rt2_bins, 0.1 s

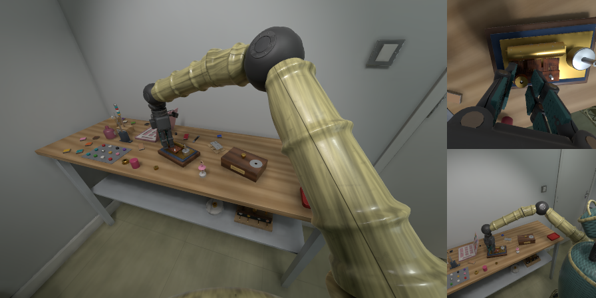R 766 255 73, 0 0 -100, -86 -51 0, 27. Head -2 35. Camera 138 -3 468, 82 -2 -57, -3 -100 0

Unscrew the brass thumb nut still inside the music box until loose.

0 128 128 128 128 128 108 228 128 128
